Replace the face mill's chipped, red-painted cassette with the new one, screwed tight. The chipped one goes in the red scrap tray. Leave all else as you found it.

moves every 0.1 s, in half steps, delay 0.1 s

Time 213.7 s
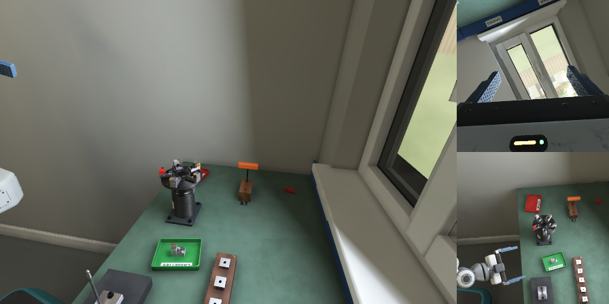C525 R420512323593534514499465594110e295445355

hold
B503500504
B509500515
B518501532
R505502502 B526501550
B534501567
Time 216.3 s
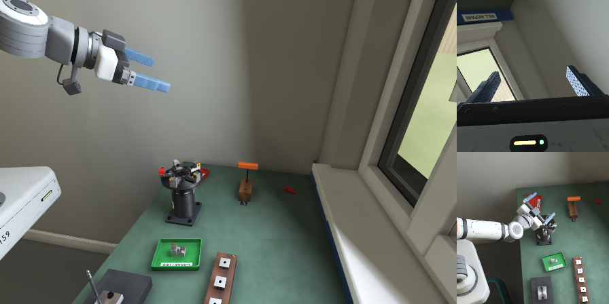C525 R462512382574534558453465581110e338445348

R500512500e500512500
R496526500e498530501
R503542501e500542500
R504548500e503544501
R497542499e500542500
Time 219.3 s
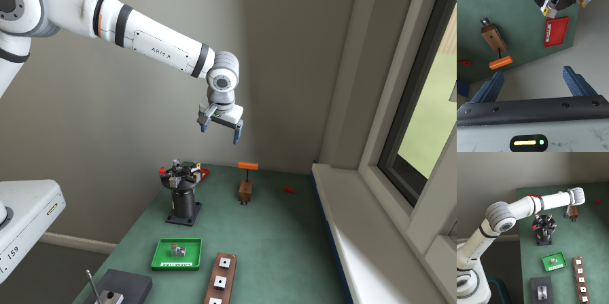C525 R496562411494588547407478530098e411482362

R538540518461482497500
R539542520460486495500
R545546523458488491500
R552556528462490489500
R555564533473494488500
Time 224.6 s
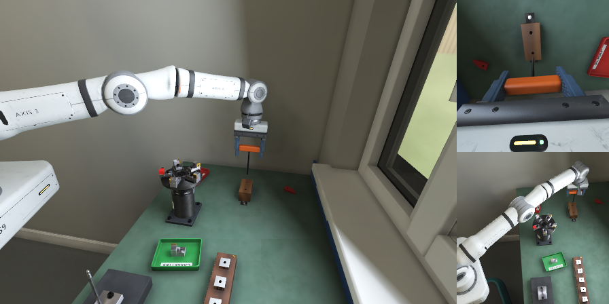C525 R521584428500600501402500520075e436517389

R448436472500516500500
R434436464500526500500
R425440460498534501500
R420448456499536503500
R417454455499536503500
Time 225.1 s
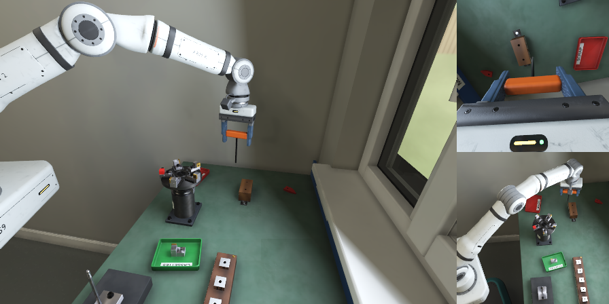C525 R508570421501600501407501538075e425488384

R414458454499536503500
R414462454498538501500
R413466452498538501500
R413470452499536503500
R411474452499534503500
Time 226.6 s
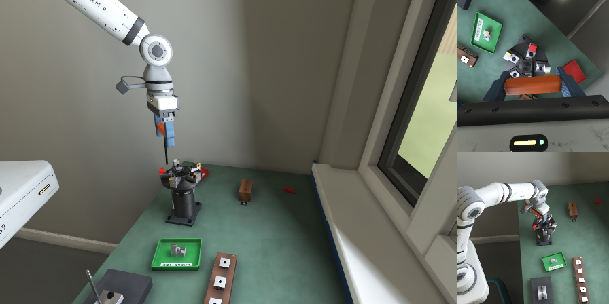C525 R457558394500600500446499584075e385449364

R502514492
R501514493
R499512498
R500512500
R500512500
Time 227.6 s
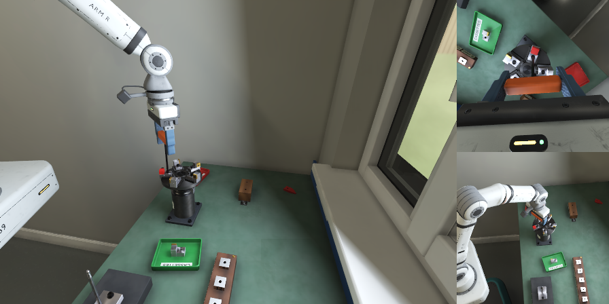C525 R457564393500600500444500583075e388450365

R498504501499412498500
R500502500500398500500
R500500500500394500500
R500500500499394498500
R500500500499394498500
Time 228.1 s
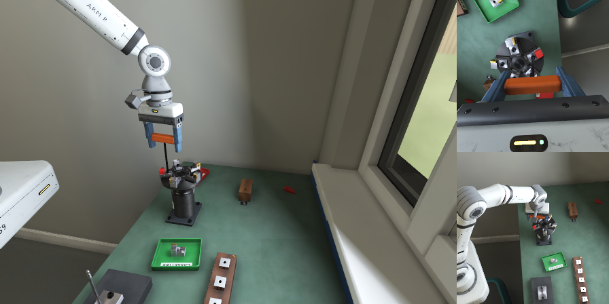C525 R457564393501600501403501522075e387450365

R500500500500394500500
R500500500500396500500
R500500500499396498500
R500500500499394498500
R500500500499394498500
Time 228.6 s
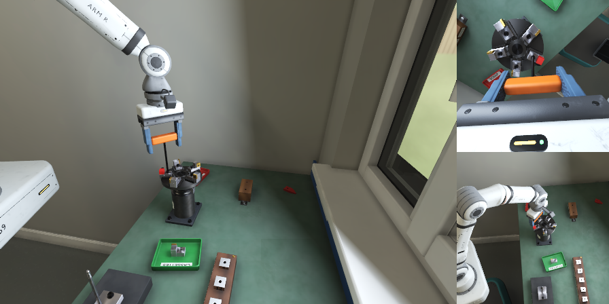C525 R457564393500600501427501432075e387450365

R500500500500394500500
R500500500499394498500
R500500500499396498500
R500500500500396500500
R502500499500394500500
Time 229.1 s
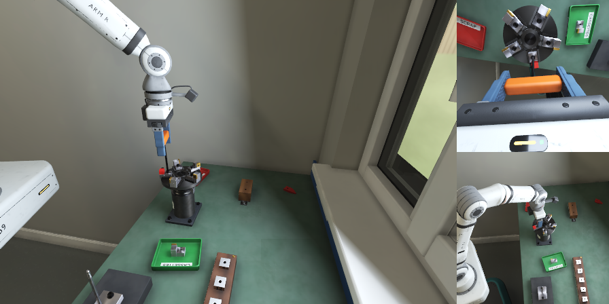C525 R457564393500600500515500401075e388450365

R502500499500394500500
R500500500499396498500
R500500500499396498500
R500500500500394500500
R502500499500394500500
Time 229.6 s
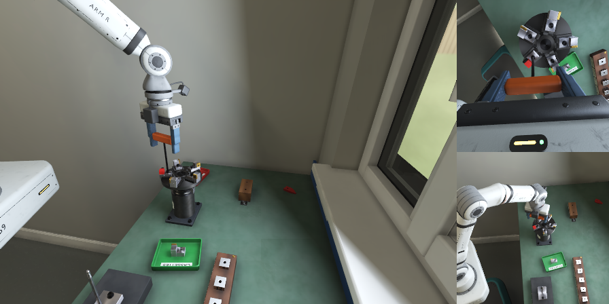C525 R457564393500600499590499457075e388450365

R500500500500394500500
R500500500499394498500
R500500500500396500500
R500500500500396500500
R501500502500396500500
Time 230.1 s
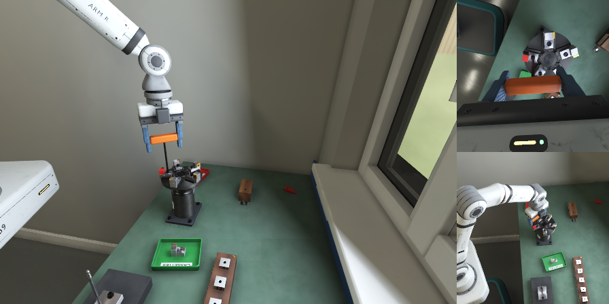C525 R457564393501600499581500558075e387450365

R501500502500394500500
R501500502500394500500
R500500500500394500500
R500498500502404499500
R500492500500446500500
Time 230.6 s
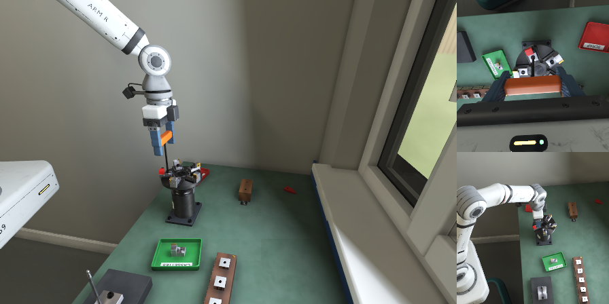C525 R457564393502600499507501600075e387450365

R500486500500498500500
R500488500500552500500
R500496500500590500500
R500500500500606500500
R500500500500608500500
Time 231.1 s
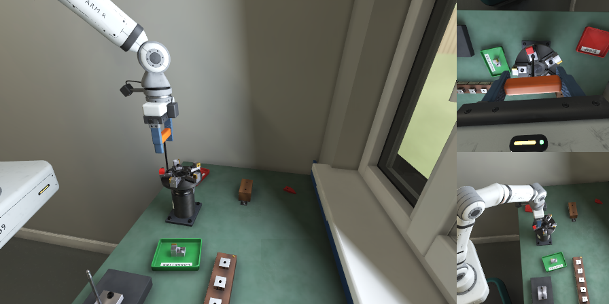C525 R457562393502600499519500598075e386449365

R497498499500608500500
R497500499500608500500
R499500498500610500500
R500500500500610500500
R500498500502610499500
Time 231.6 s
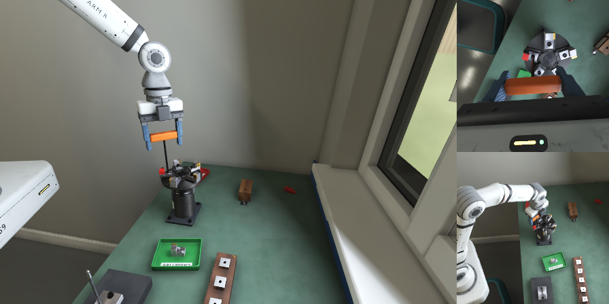C525 R457562393501600498593500537075e386449365

R498500501503608501500
R497500499501608502500
R500500500501610502500
R501498502500610500500
R500498500500610500500
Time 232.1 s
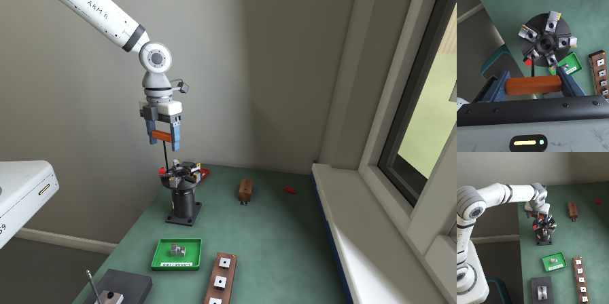C525 R457562393500600499581500441075e387450365

R498500501500610500500
R500500500500610500500
R501500502500608500500
R500498500502608499500
R500498500502610499500
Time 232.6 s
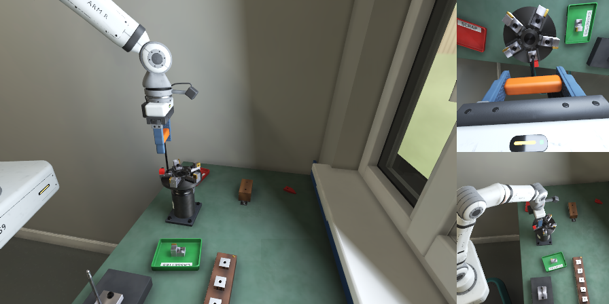C525 R457562393499600500493500400075e387450365

R500498500501610502500
R500500500501610502500
R500500500500610500500
R500500500500610500500
R500500500500608500500
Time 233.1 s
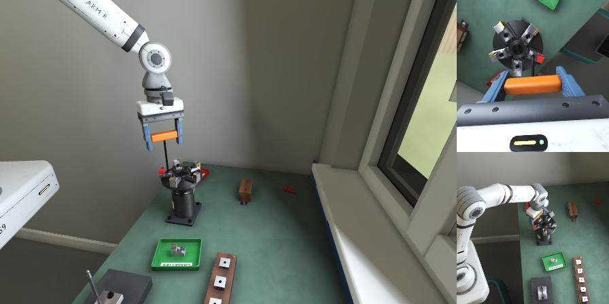C525 R457562393500600501412501453075e387449364

R500500500500608500500
R500498500502602499500
R500498500502566499500
hold
hold
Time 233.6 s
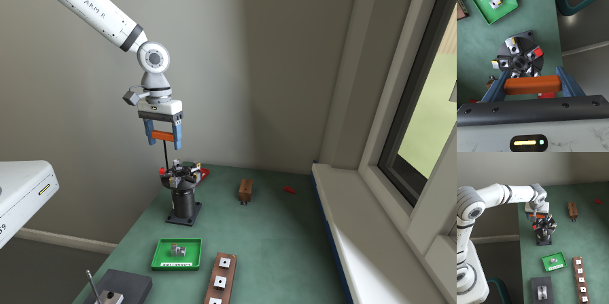C525 R457562393502600501408501538075e386449364

hold
R501504502
R502508503
R502510503
R501508502
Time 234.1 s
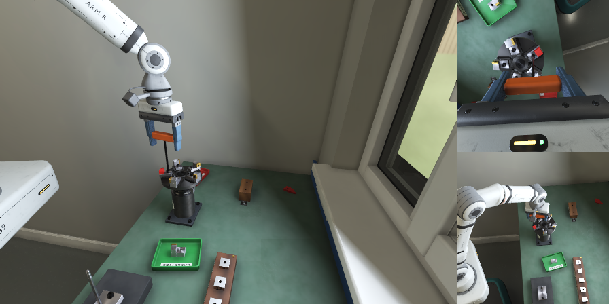C525 R457563394502600501408501539075e387449365

R499510498503492498500
R498510497507476496500
R498510497505442497500
R499510498500410500500
R500510500498394501500
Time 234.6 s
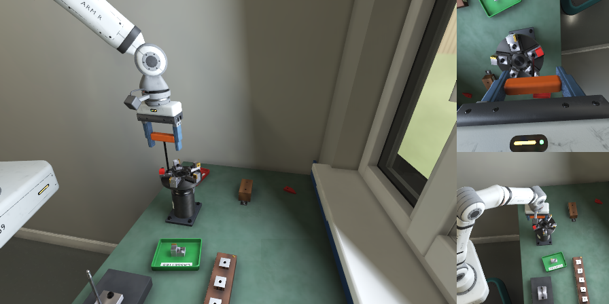C525 R457563393503600505402502520075e386449364

R500510500498390501500
R497510499499388498500
R497510499499388498500
R498510501500390500500
R498510501499390503500
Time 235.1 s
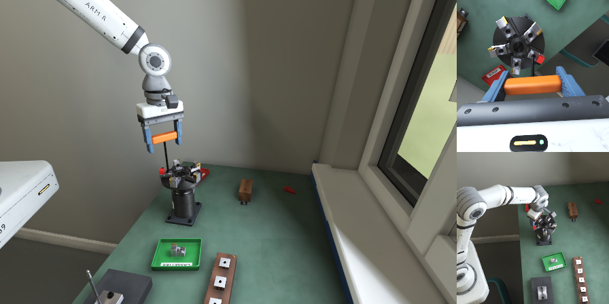C525 R457563393499600504430502429075e388450364

R498510501499390503500
R497510499500390500500
R497510499500390500500
R497510499498390501500
R499510498498388501500
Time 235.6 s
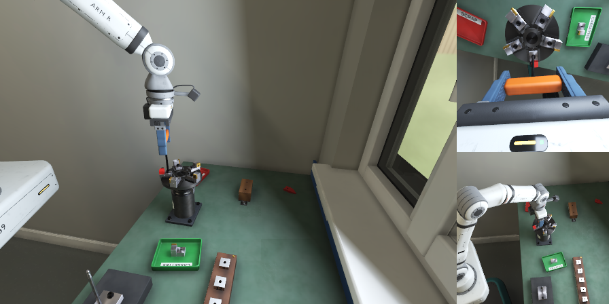C525 R457563393497600501523501403075e389450365

R498510497498388501500
R498510497498390501500
R501510497497390499500
R501510497497390499500
R501510497497390499500
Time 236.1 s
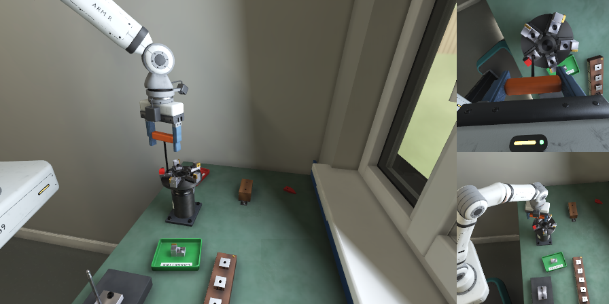C525 R457563393498600497594501467075e388450366

R501510497499390498500
R503510498499388498500
R503510498499388498500
R503510498498390497500
R503510501498390497500
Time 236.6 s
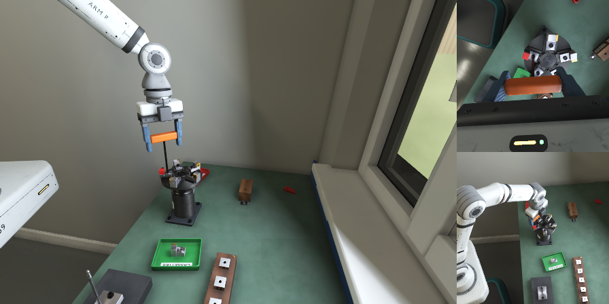C525 R457563393502600497578501563075e387450366

R500506500499390498500
R502506499500390500500
R502506499500398500500
R500500500499442498500
R500494500499496498500
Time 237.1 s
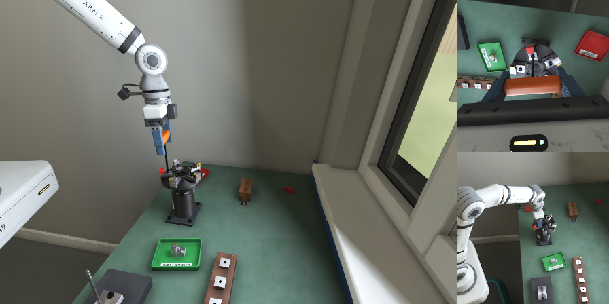C525 R457564393505600501491500600075e386449365

R502492499500550500500
R500496500500588500500
R499500498498606501500
R499500498499608503500
R500498500501610502500
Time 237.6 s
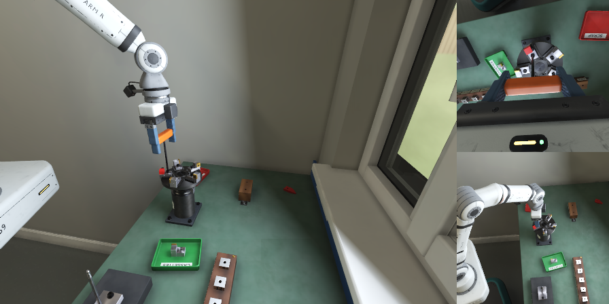C525 R457563393504600497547501588075e386449365

R500498500500610500500
R497500499500610500500
R497500499500610500500
R499500498500610500500
R500500500501608502500
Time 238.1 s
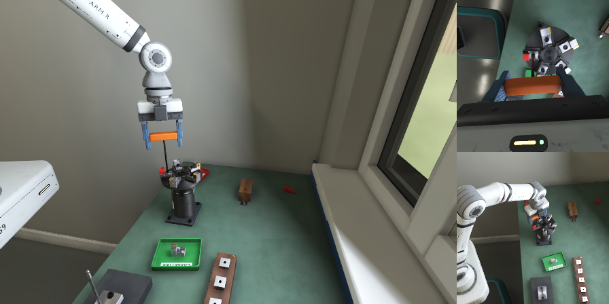C525 R457563393501600495599500517075e387450366

R498500501501608502500
R498500501500610500500
R498500501500610500500
R498498501501610502500
R501498502501608502500
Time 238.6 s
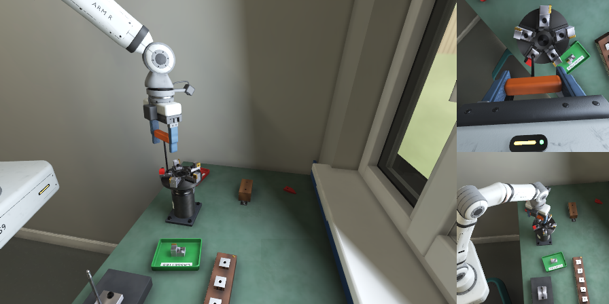C525 R457563393497600498567500426075e388450366

R501500502500608500500
R500500500500610500500
R498500501500610500500
R500500500500610500500
R501500502500610500500
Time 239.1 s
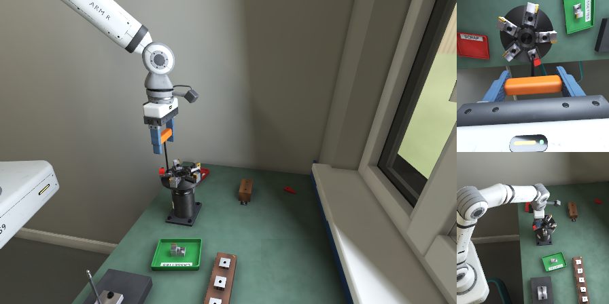C525 R457563393496600502472501404075e388450365

R501498502501610502500
R500498500503608501500
R500500500500608500500
R500500500500610500500
R503498501500610500500
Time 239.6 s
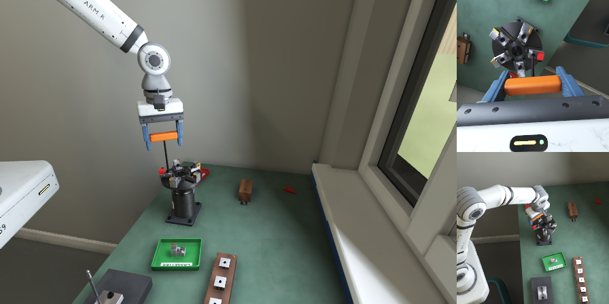C525 R457563393501600505402501482075e386449364

R502498499500602500500
R500500500500564500500
R500500500500524500500
hold
hold
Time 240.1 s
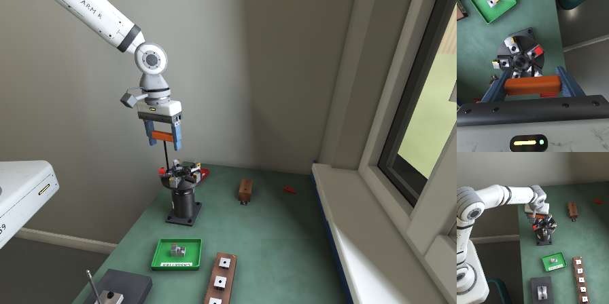C525 R457563393504600504409502540075e385449364

R499502503
R500504504
R499506503
R500508500
R499508498504490500500
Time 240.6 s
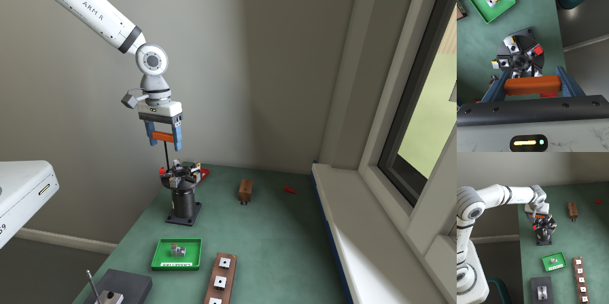C525 R457563394504600504408502540075e386449364

R498508497504476500500
R499508498504442500500
R497508499500410500500
R498508501500394500500
R497508502500390500500
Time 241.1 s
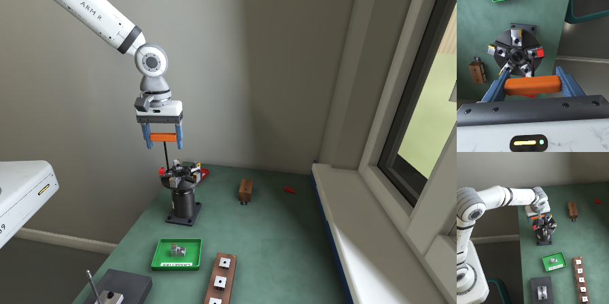C525 R457563393501600508400502492075e386449363

R496508500500390500500
R496508500500390500500
R496508500501390502500
R496508500499390503500
R497508499498390501500
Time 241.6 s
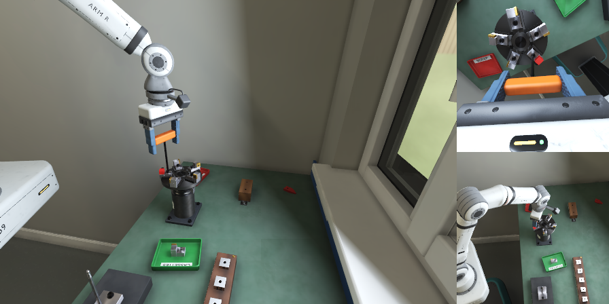C525 R457563393495600505453502412075e389450364

R497508499498390501500
R496508497499390503500
R498508497499390503500
R499502498500390500500
R497500499500390500500
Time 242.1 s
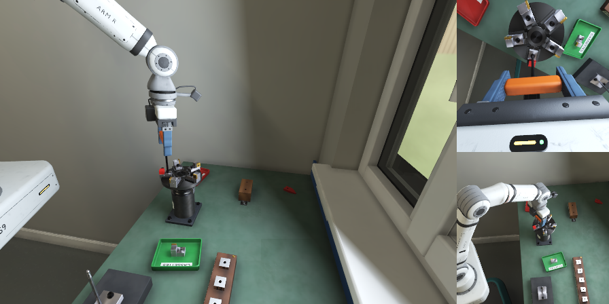C525 R457564393495600497558501419075e390451366

R499500498498392501500
R499500498498392501500
R501500497500392500500
R501500497500392500500
R502500499497392499500
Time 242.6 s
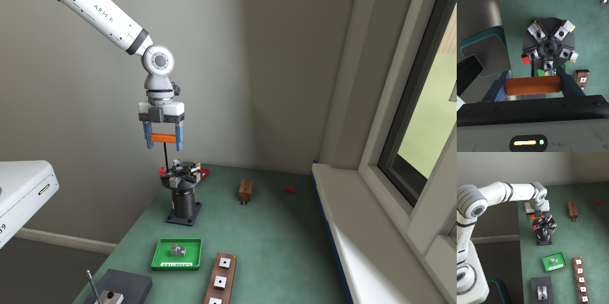C525 R457564393500600494600500505075e388450366

R502500499497392499500
R502500499497390499500
R502500499499390498500
R502500499499392498500
R503500501499392498500
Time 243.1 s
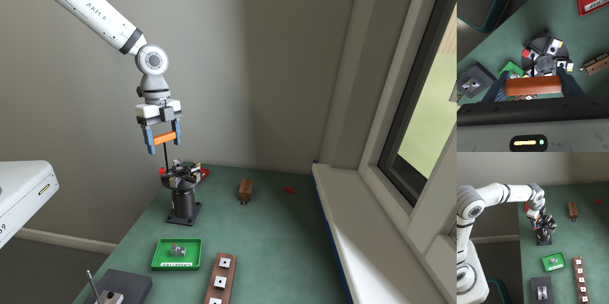C525 R457564393506600496557499582075e386449366

R503500501499392498500
R503500501498400497500
R503494501498444497500
R502488499499496498500
R502488499500552500500
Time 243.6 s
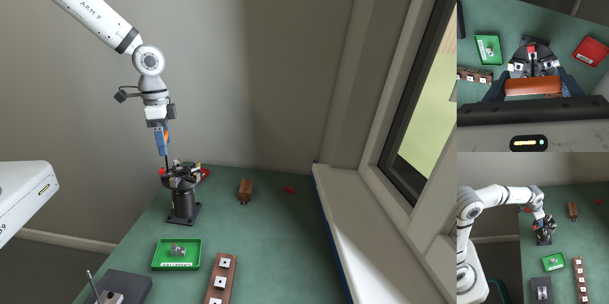C525 R457564393507600501487500599075e385449364

R499494498500590500500
R500500500500606500500
R499500498500608500500
R498500497500610500500
R497500499501610502500
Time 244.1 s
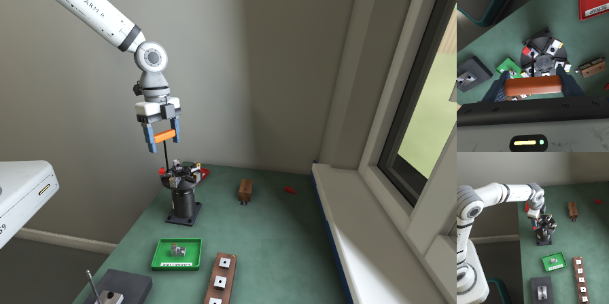C525 R457562392506600495566500575075e385449365

R498500501501610502500
R498500501501610502500
R497500499498610501500
R497498499498608501500
R498500501501608502500
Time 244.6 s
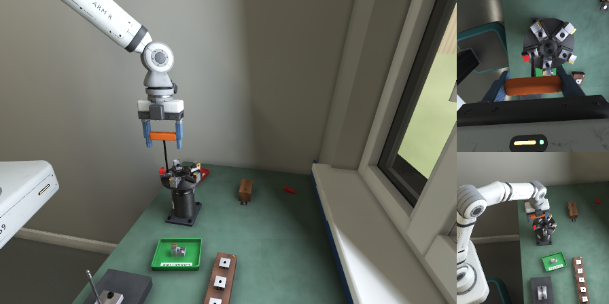C525 R457563392499600493599500484075e388450366

R498500501503610501500
R498498501500610500500
R498498501500610500500
R499500503500608500500
R501500502501608502500
